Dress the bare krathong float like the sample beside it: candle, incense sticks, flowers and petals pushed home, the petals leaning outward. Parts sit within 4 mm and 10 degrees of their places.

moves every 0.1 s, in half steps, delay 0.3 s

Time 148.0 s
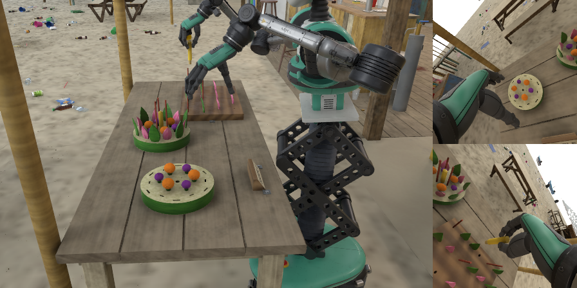C527 R468586654493598519405499469009t515534624i524559625m506558625r490543556l478542551e551589686 L494583490500600499598500519096t515512623i521394624m504394625r487393622l472396602e588557449

R500498496 B499551552
B499554557
B498557560
B498558562
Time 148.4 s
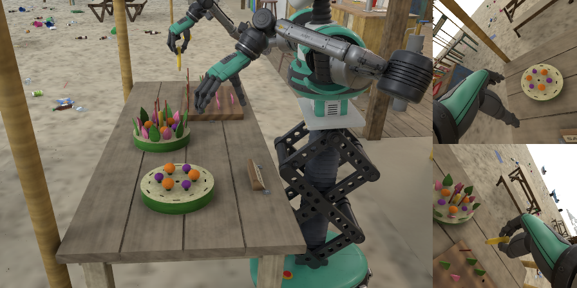C527 R457586623491598519409500459009t515534624i524559625m506558625r490543556l478542551e537589665 L502583463500600499595500530096t515512623i521394624m504394625r487393622l472396602e600557434

B498559562
B498557560
B498554556
B499548551
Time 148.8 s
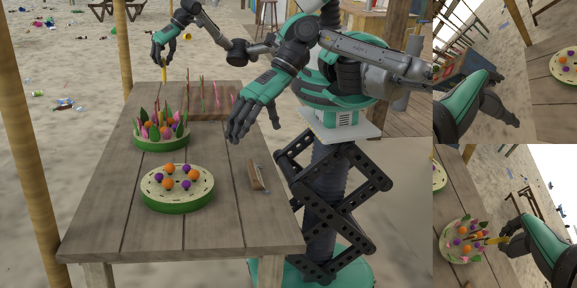C527 R449587574488598517418500443009t515534624i524559625m506558625r490543556l478542551e520589629 L521584424500600500589500546096t515512623i521394624m504394625r487393622l472396602e623557413

B499543545
B500536538
B500528530
B500519521
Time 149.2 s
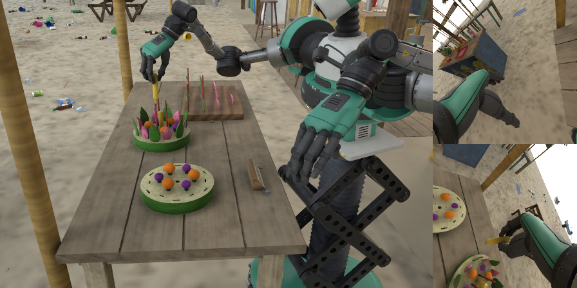C527 R449586525485598515428500430009t515534624i524559625m506558625r490543556l478542551e509589592 L545584390500600500579500561096t515512623i521394624m504394625r487393622l472396602e647557397

B500511511
hold
hold
hold
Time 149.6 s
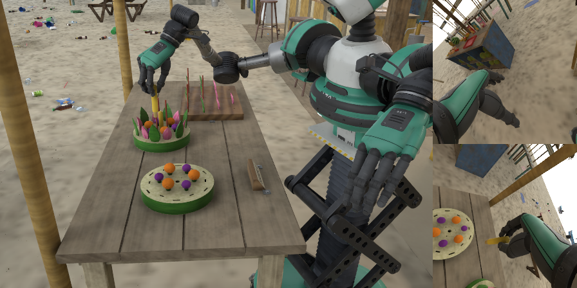C527 R453586499484598514435500424009t515534624i524559625m506558625r490543556l478542551e506589572 L561584374500600500573500568096t515512623i521394624m504394625r487393622l472396602e662557390

hold
hold
R521498479500510500500
R539504463500520500500
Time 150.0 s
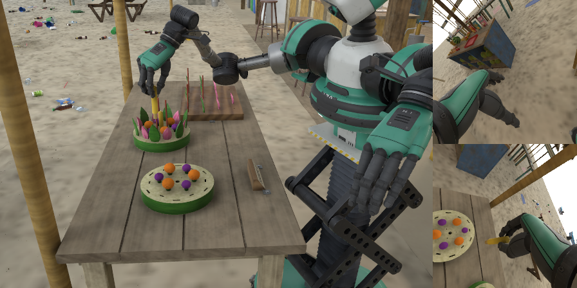C527 R453586499484598513435500424009t515534624i524559625m506558625r490543556l478542551e506589570 L562583374500600500573500568096t515512623i521394624m504394625r487393622l472396602e663557390

R552524450500526500500
R556546446500528500500
R550572452500522500500
R537590465500516500500
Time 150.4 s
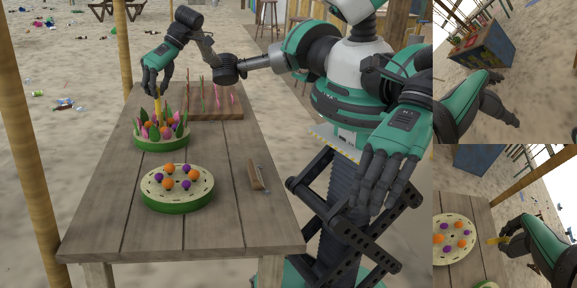C527 R457587495485598514430500428009t515534624i524559625m506558625r490543556l478542551e506590568 L562583373500600500573500568096t515512623i521394624m504394625r487393622l472396602e663557389

R523600477500512500500
R514600487498508500500
R506592492
R504578496500502500500
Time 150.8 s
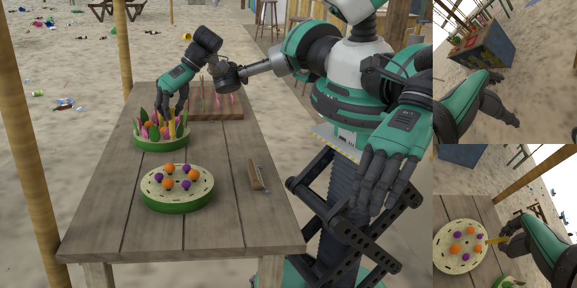C527 R467601485487598517419500441009t515534624i524559625m506558625r490543556l478542551e507597563 L562584373500600500573500568096t515512623i521394624m504394625r487393622l472396602e663557389

R502560498
R500544498t500509497
R500526500
hold
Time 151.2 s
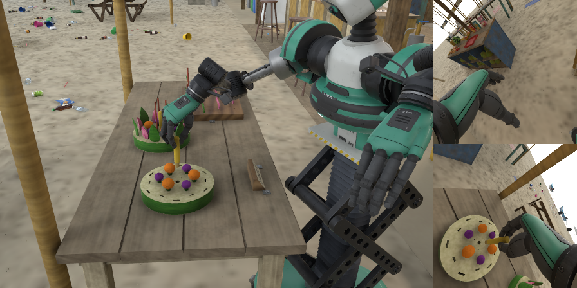C527 R469621483488598517417500444009t515534624i524559625m506558625r490543556l478542551e512605566 L562583373500600500573500568096t515512623i521394624m504394625r487393622l472396602e663557389

hold
hold
hold
hold
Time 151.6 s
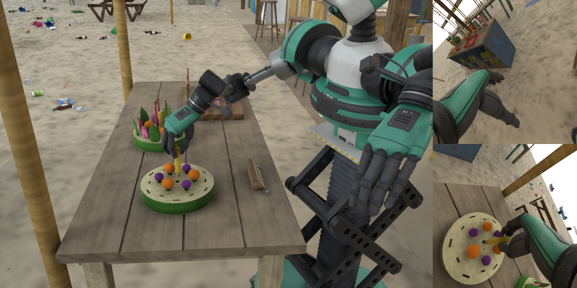C527 R469627483488598517417500445010t515534624i524558625m506558625r490543556l478542551e514607567 L562583373500600500573500568096t515512623i521394624m504394625r487393622l472396602e663557389

hold
R502508496
R504516494498500502500
R502516496
R498510500
R496508502
R496508502
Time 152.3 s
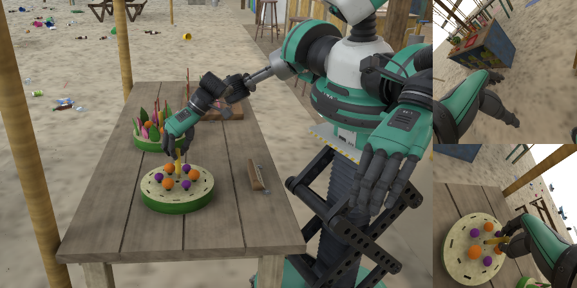C527 R469629482487598517417499445010t515534624i524558625m506558625r490543556l478542551e514607567 L562583373500600500573500568096t515512623i521394624m504394625r487393622l472396602e663557389

R496506502
R496506502
R498506502
R498506502
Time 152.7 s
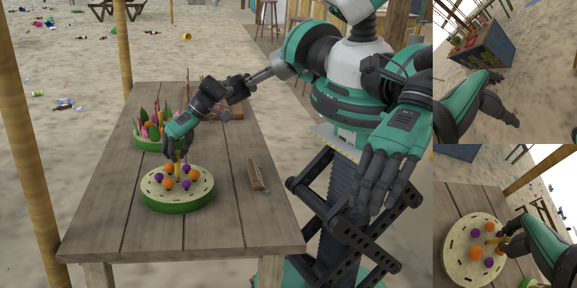C527 R469631482487598517417498445010t515534624i524558625m506558625r490543556l478542551e515608567 L562583373500600500573500568096t515512623i521394624m504394625r487393622l472396602e663557389

R500510500
R502512498
R504514498
R504514498e500498504
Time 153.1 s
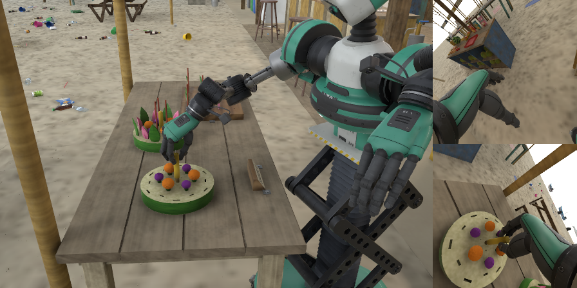C527 R468632483487598517417499445009t515534624i524558625m506558625r490543556l478542551e515608568 L562583373500600500573500568096t515512623i521394624m504394625r487393622l472396602e663557389

R502512500
R500508500
hold
hold
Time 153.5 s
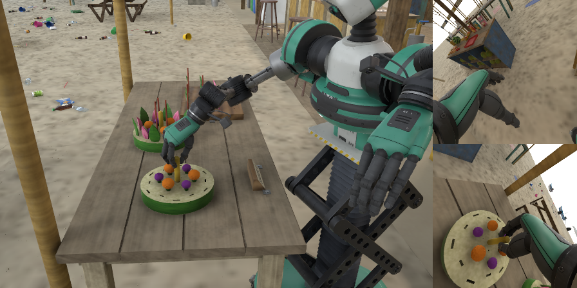C527 R469635482487598517417499444009t515534624i524558625m506558625r490543556l478542551e516609568 L562584373500600500573500568096t515512623i521394624m504394625r487393622l472396602e663557389

hold
hold
hold
R500500500t501505499i499497499m500498499
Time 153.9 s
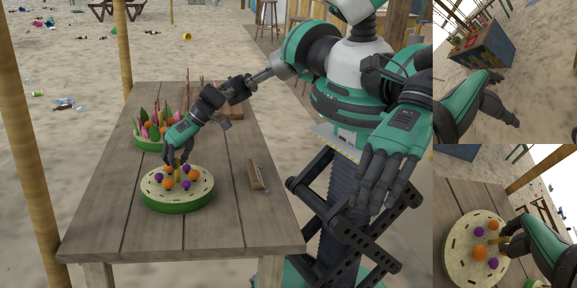C527 R469636482487598517417498445009t514534624i524558625m506558625r490543556l478542551e516609569 L562583373500600500573500568096t515512623i521394624m504394625r487393622l472396602e663557389

R500498500t501500500i500500501m500499500
Rt500499500i500501500m500501500
Rt500499500i500502500m500502500
Rt500498500m500503500
Rt500497500i500503500m500503500
Rt500495500i500506500m500506500r500498503l500499503
Rt500497500r500497504
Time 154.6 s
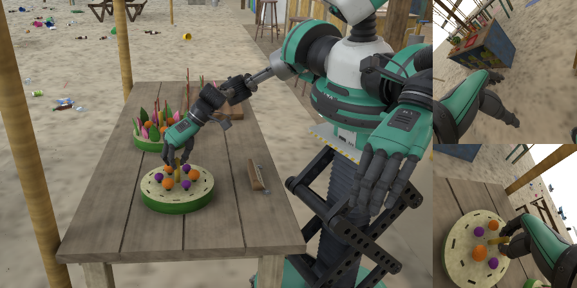C527 R469636482487598517417499445013t515532624i524560626m506559625r490543556l478542551e516609568 L562584373500600500573500568096t515512623i521394624m504394625r487393622l472396602e663557389

Rr500500505l501498506
R500490500r500499503l500499503
R500470502l500500503
R500448500498496498500r500500502l500500502
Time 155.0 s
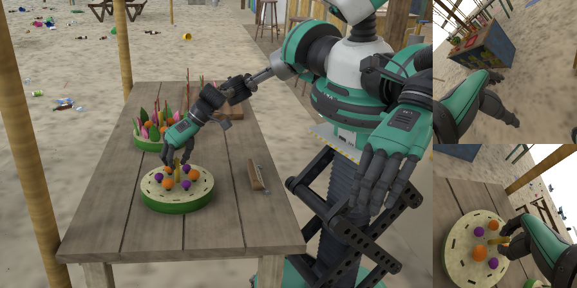C527 R469636482487598517417498445023t514528624i524565626m506565625r490541559l478541553e516609568 L562583373500600500573500568096t515512623i521394624m504394625r487393622l472396602e663557389

R500430498496490496500r500500502
R498416496492484494500r500500502
R496410492490482492500m501500500r500500502l501500501
R497416486492482492500r500500502
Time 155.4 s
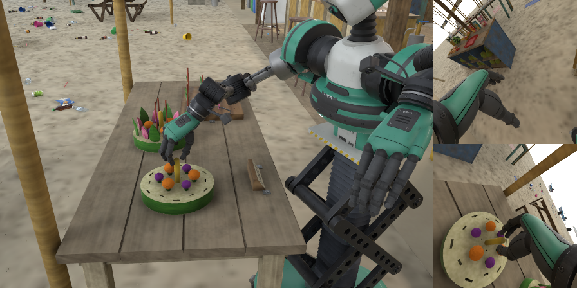C527 R469630482487598516417498444024t514528624i524567626m506566625r490540562l478540557e515607568 L562583373500600500573500568096t515512623i521394624m504394625r487393622l472396602e663557389

R497432484494486494500r500500502
R499452486496490496500l500499501
R498476492
hold
